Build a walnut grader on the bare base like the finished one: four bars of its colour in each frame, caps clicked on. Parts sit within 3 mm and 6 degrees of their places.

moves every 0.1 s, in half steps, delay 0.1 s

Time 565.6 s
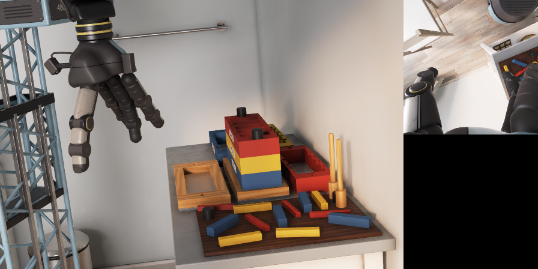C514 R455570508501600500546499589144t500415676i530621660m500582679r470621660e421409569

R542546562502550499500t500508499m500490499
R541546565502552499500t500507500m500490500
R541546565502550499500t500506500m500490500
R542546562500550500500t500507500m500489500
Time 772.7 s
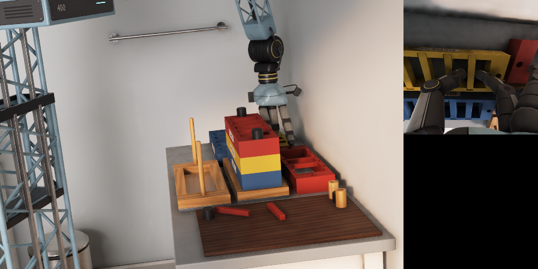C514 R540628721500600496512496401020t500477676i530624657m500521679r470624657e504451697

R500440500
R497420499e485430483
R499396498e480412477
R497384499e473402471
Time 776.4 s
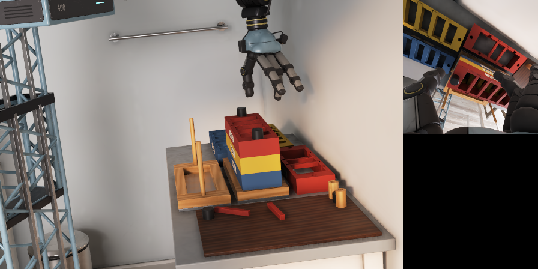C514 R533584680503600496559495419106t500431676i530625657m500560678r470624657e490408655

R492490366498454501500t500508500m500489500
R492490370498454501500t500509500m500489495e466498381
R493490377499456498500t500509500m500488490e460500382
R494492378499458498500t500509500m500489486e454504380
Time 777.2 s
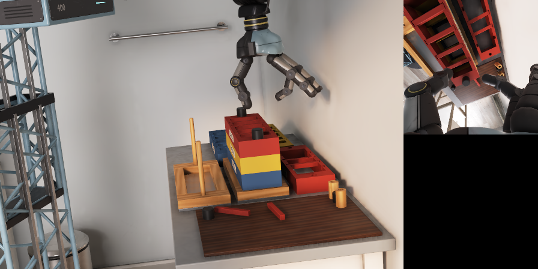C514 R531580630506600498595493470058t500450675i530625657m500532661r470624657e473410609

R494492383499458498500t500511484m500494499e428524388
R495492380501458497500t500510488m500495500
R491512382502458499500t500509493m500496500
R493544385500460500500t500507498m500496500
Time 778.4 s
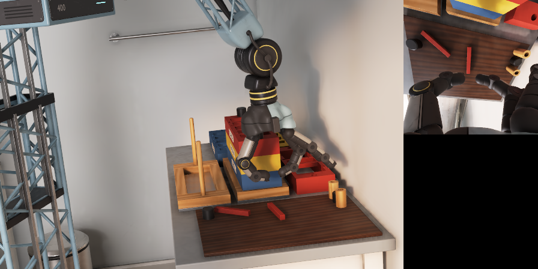C514 R528624586507600503597493524020t500476658i530624657m500519660r470624657e463457572

R502540504t500502500m500501500
hold
R499504503m500501500
hold
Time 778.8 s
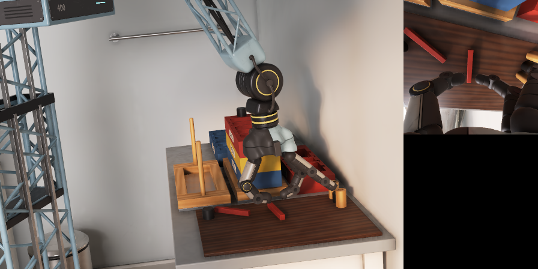C514 R528629586508600502597492523019t500477658i530625657m500520660r470624658e465460573

hold
hold
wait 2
R500512500
R501524502498500501500
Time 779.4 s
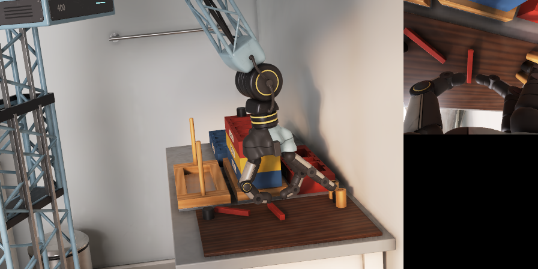C514 R528629587508600502597492523019t500478658i530625657m500520660r470623658e465461574

R501534502
R503530501
R500520500
hold
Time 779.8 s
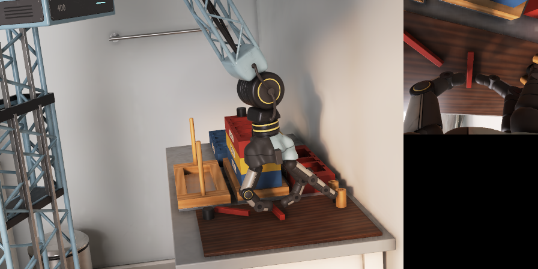C514 R529635587507600501597493523019t500478658i530625657m500520660r470623658e467466575

hold
Rt500501500m500499500
Rt500505500m500495500
hold
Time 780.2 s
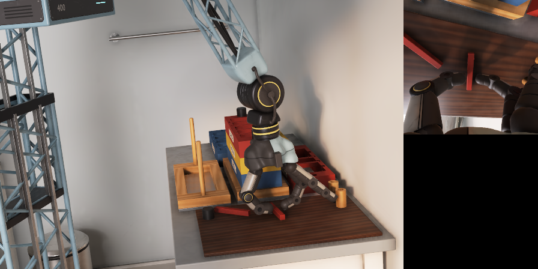C514 R529636587507600501597493523018t500478658i530625657m500519660r470623658e468465575

Rt500504500m500495500
Rt500504500m500495500
Rm500495500
Rt500504500m500495500
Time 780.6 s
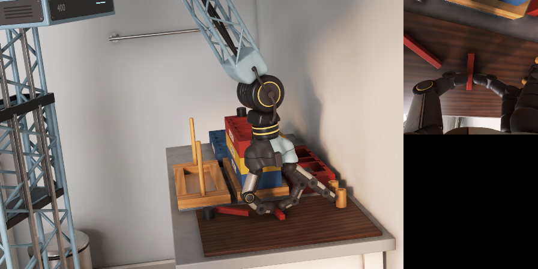C514 R529636587507600501597493524006t500483658i530625657m500513660r470623658e468465575

Rt500499500m500499500
Rt500500499i500497503m500498499r500499500
Ri500495504r500498502
Rt500502499m500497499r500498502
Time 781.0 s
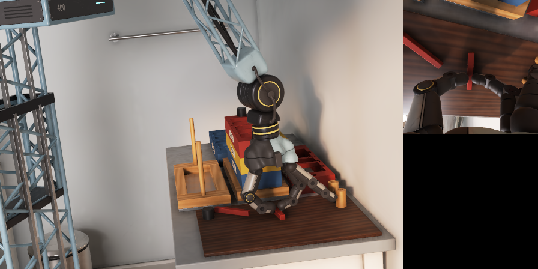C514 R529635587507600501597493524005t500483658i530622659m500512660r470620661e468465575

Ri500496503
Ri500495504r500499500
Rr500499501
Rr500499501
Ri500498501r500497502
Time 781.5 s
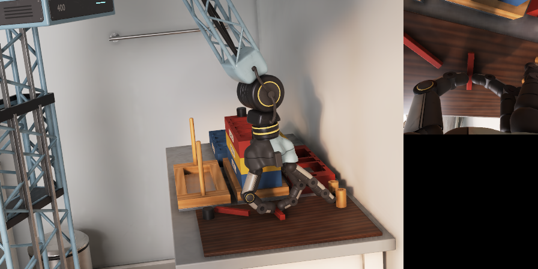C514 R529635587507600501597493524005t500484658i530616664m500512660r470620662e468465575

R500498500r500499500
R500496500
R500486500r500498501
R498472501
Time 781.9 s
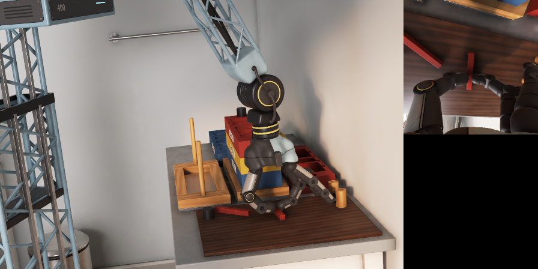C514 R529635587507600501597493523005t500484658i530614665m500512660r470618662e467464575

R500444500e486456494
R500412500e477428494
R501382502500498500500e465406493
R499368507e457396494
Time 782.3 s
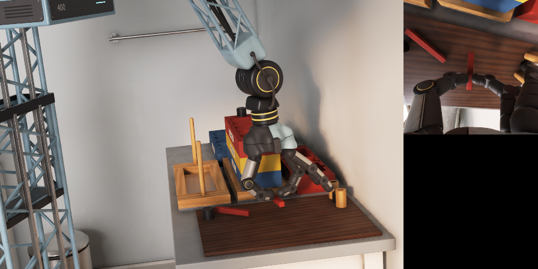C514 R529622587508600501597492524004t500484658i530614665m500512661r470615664e464451575

R497360513500496500500e452394497
R495360518501492502500e450394502
R493364532501486502500e451400509
R494372552503480501500e455408513
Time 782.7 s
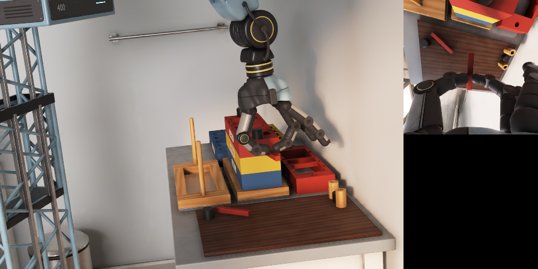C514 R528595589508600501596492528004t500484658i530614665m500512661r470615664e454429575

R490398580502470499500e469424519
R488440608502456499500e494450525
R492478633502446499500e520480528
R502494641504442498500e536498529
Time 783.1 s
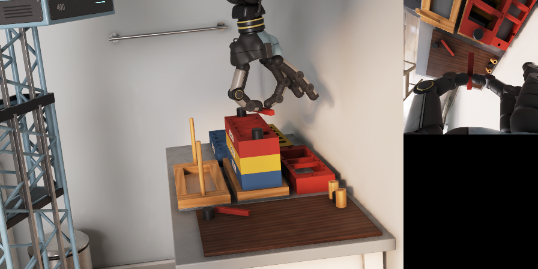C514 R526577607509600503586491550004t500484658i530614665m500512661r470615664e452417581

R511500641504440498500e545512529
R522500641504440498500e552524528
R534502637504440498500e555534526
R544500635504440498500e558542527
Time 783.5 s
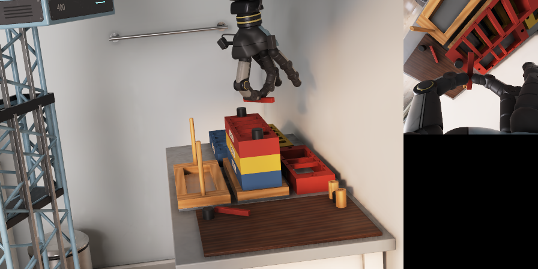C514 R528577635508599508559489580004t500484658i530614665m500512661r470615664e463421587

R553500630504440500500e561552528
R563498625504442500500e565560533
R571510617504444498500e569572535
R575530608504448498500
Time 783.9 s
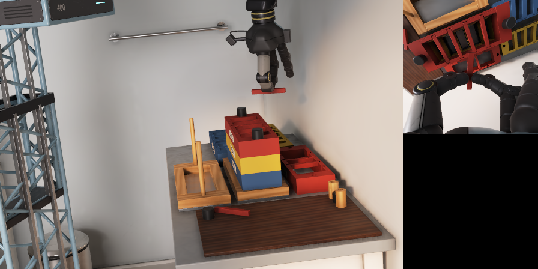C514 R539577661503599513522487597004t500484658i530614665m500512661r470615664e476432594

R566564586504458498500
R552598561504470498500e563608538
R531626536502480499500e551612531
R519638520501488497500e540610527
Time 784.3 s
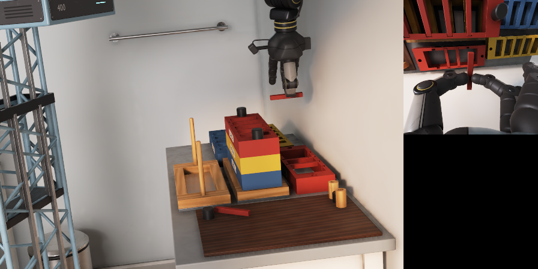C514 R551591677499599515494485599004t500484658i530614665m500512661r470615664e489454602

R510636511501494497500e530600525
R504630505e522592523
R502606499e516576519
R499574498
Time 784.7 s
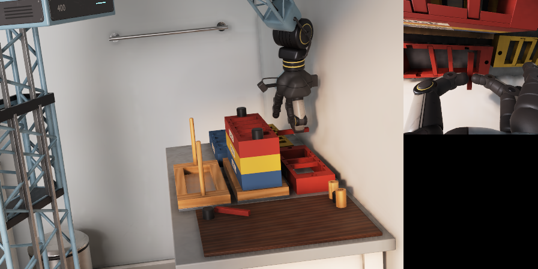C514 R553618680498599516490484598004t500484658i530614665m500512661r470615664e494474607

R498542496
hold
R499504498
hold
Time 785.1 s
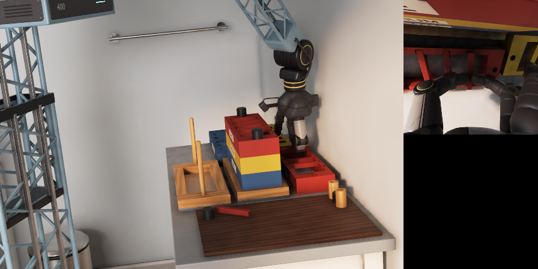C514 R553626679499599516490484598004t500484658i530614665m500512661r470615664e495477608

hold
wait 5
R501504502
R501508502499500503500
R500508500
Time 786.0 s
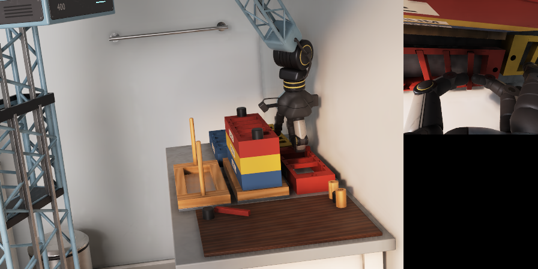C514 R553626679500599516490484598004t500484658i530614665m500512661r470615664e495478609

R501504497
R501502497496500500500
R500502500490500498500
R500502504486500498500
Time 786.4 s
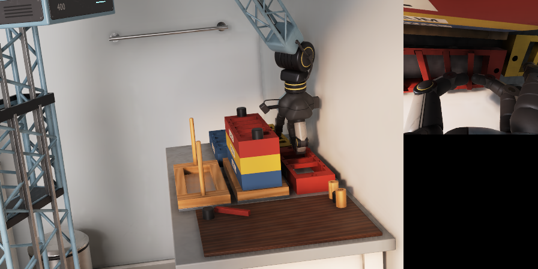C514 R553627679498599514490486599004t500484658i530614665m500512661r470615664e496477611

R500502504484500499500
R500502504488500499500
hold
R500504500
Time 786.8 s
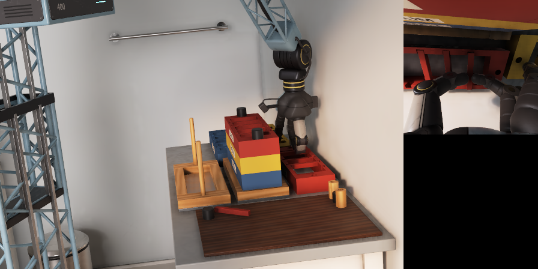C514 R553628680499600505490495599004t500484658i530614665m500512661r470615664e499474618

R499506498t500501500
R500508500m500499500
R500504500t500499500m500501500
R500500500
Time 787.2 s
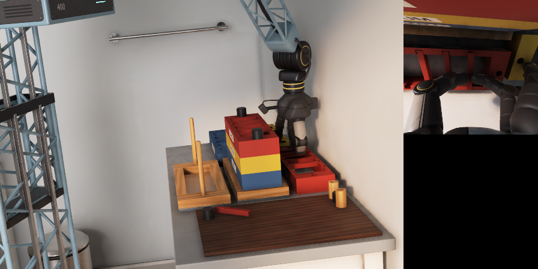C514 R553629680500600505490495599004t500484658i530614665m500511661r470615664e500475618

Rt500498500m500502500
Rt500496500i500505497m500506500r500505497
Rt500496500i500507494m500506500r500507495
Ri500507494r500507495
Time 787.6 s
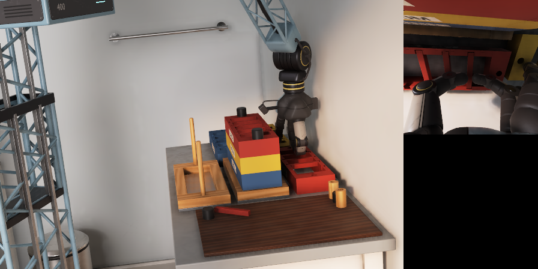C514 R553629680500600505490495599011t500481658i530618663m500515661r470619662e500475618

Ri500505496r500504497
Ri500504497
Rr500502498
Rr500502498
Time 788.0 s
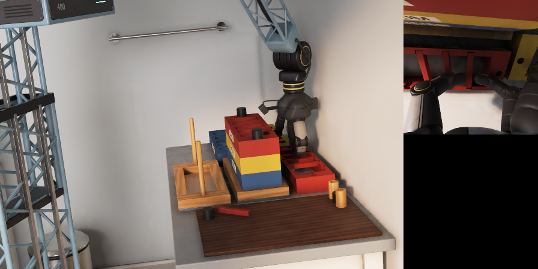C514 R553629680500600505490495599016t500479658i530624657m500518661r470623659e500475618

Ri500502498
Rr500503497
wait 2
R500482500
R500460500e495474489
R498426496500502500500e489444481
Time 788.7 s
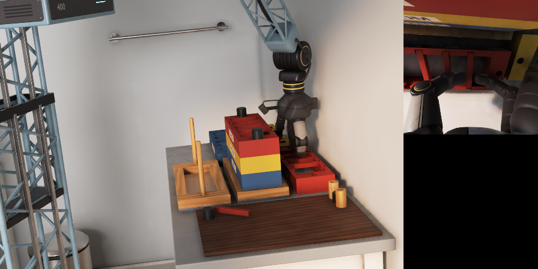C514 R553625680500600505490495599016t500479658i530622659m500518661r470622659e499472617

R489402492500510500500e481420474
R480384478500526500500e474398470
R467388465499544503500t500499500m500502500e465394466
R458410451499558503500e461400466
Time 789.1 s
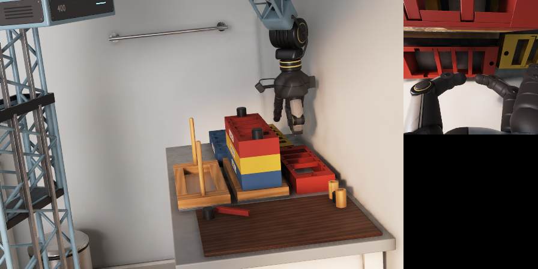C514 R551607677501600505502495600016t500479658i530622659m500518661r470622659e494453612

R451440446501566502500e461416470
R449466445501568502500e466432476
R452478443501570502500m500500499e469442482
R453484445501568502500e471446487
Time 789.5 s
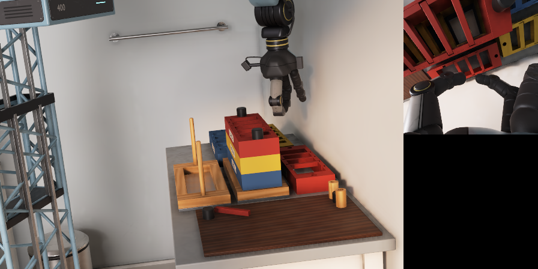C514 R541596666502600504545495589019t500478658i530622659m500520661r470622659e487438607

R455486444501568502500e473450491
R458484445499568503500e475450494
R458486447499568503500e478458495
R460486446498568501500e477456498
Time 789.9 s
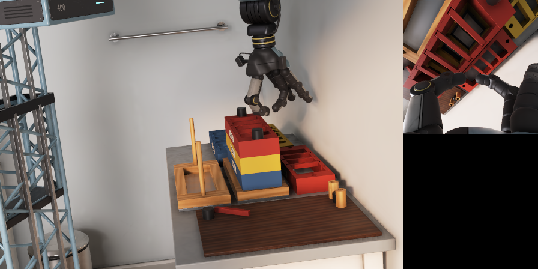C514 R533593655503600503581495558018t500478658i530622659m500520660r470622659e482428606

R460486446500568500500e478456500
R462486445500568500500e479458502
R462486445501568502500
R466486445501568502500
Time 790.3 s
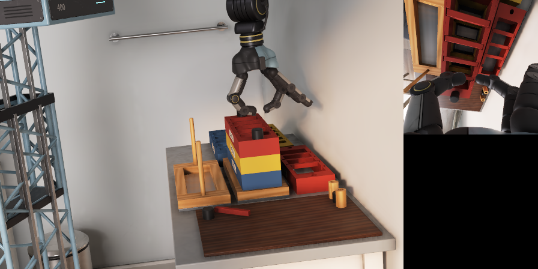C514 R525590644505600501599495514018t500478658i530622659m500520660r470622659e478420606

R467484447500568500500
R467486447498568501500e481466507
R468486449498566501500e481470503
R469486446501568502500e479474499
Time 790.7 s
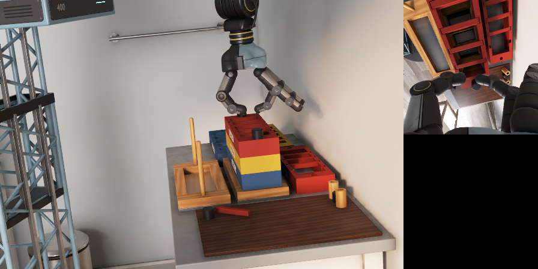C514 R519587633504600499594496467018t500478658i530622659m500520660r470622659e474413607

R471484445501568502500e482472504
R470486448501568502500e483476502
R473486449500566500500e482478500
R474486448500566500500e481480498
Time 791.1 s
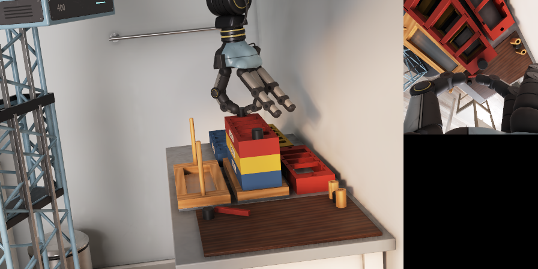C514 R513584623503600498569497428018t500478658i530622659m500520660r470622659e470407607

R475486445500568500500e480482496
R478486446498568501500e481484494
R479486448500568500500e482486491
R481488447500566500500e482488491
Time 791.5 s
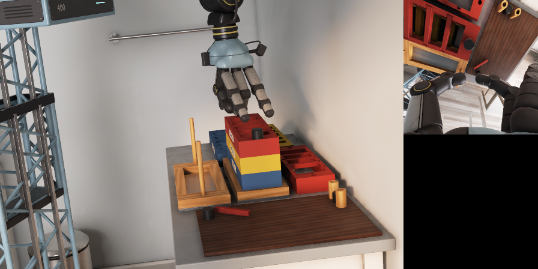C514 R508582612502600497528496404018t500478658i530622659m500520660r470622659e466404606

R483494446500566500500
R483516448501568502500
R486542449501566502500
R487584455500558500500
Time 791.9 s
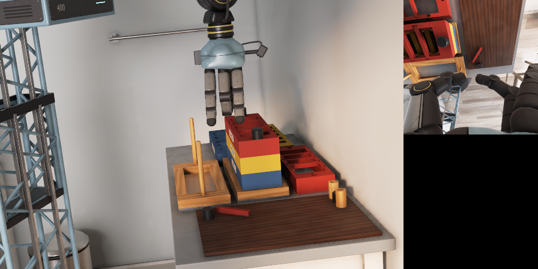C514 R505582601500600497481497402018t500478658i530622659m500520660r470622659e466406603

R489614463498546501500
R491636478498532501500e574614497
R495638485497520499500e572620501
R496632493499510498500e566618508
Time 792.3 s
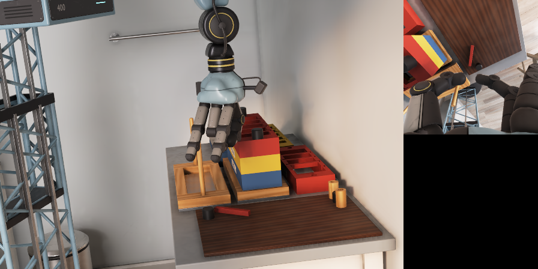C514 R503605595498600498453497412018t500478658i530622659m500520660r470622659e478427601

R499618498e559608516
R501590502e545584518
R500558500e530554516
R500526500e517526512
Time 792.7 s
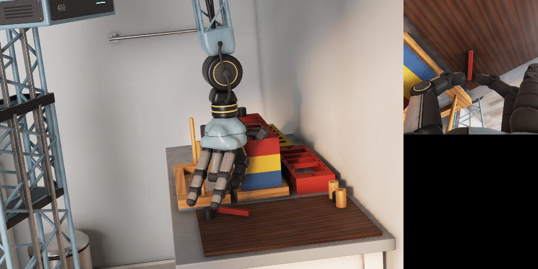C514 R503627594498600498450497413018t500478658i530622659m500520660r470622659e486444602

Re509510509
hold
R500500500
hold
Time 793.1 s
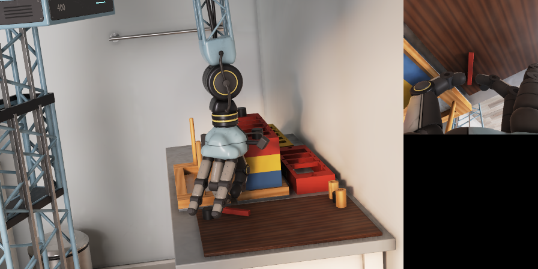C514 R503629594499600497451497413018t500478658i530622659m500520660r470622659e487445603

hold
hold
R500512500
R500524500498502501500
R498534501
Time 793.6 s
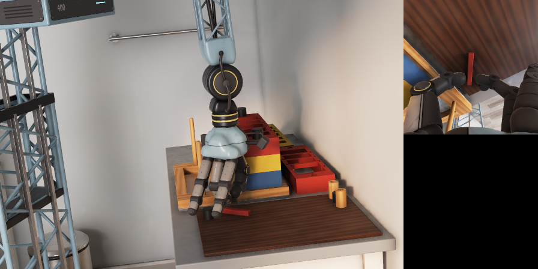C514 R503630594499600497451497413018t500478658i530622659m500520660r470622659e488448604

R501530502
R498520501
hold
hold
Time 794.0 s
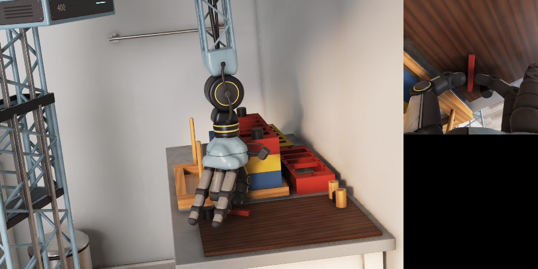C514 R503636594498600497450496414018t500478658i530622659m500520660r470622659e490452605

Rt500502500i500502498m500499500r500503497
Rt500505500m500495500
hold
Rt500504500i500503497m500495500r500503497
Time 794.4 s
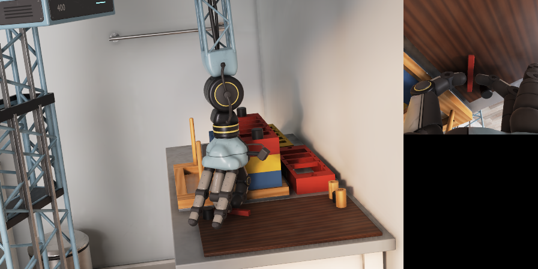C514 R503635594498600496450496414013t500481658i530622660m500517660r470622660e490452605

Rt500504500m500495500
Rm500495500
Rt500504499m500495500
Rt500500499m500499499
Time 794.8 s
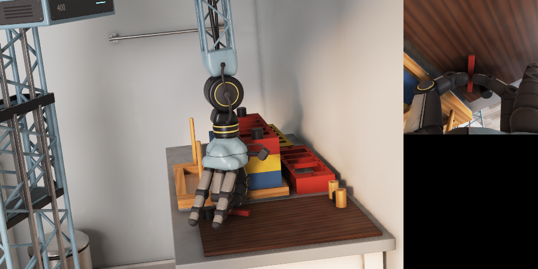C514 R503635594498600496450496414005t500484659i530621660m500512660r470621660e490451605

Ri500501499m500498498r500502499
Ri500499500r500500499
Rt500502499m500497499r500499501
Ri500501499r500495504
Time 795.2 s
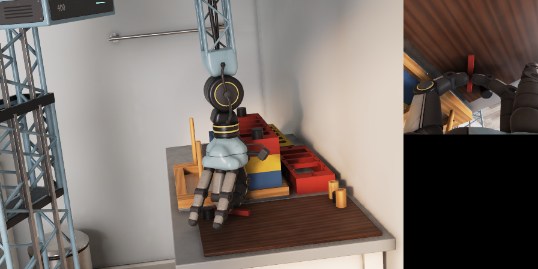C514 R503635594498600496450496414005t500484658i530617664m500512660r470621660e490452605

hold
Ri500503497r500497502
R500498500r500498502
R500496500
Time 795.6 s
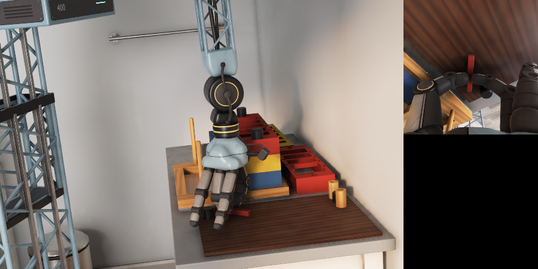C514 R503635594498600496450496414005t500484658i530614666m500512660r470617664e490451605

R500486500
R500470500r500502498
R500444500
R499412503500498500500
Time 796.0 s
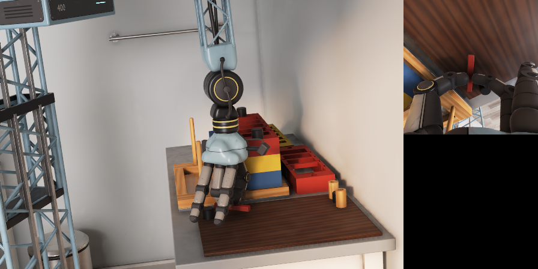C514 R503628594499600496450496414005t500484658i530613667m500512660r470615665e489446605

R496384506500488500500e459390498
R490368512500472500500e446376500
R484378517498456501500e447386506
R479402521499442503500e455406513
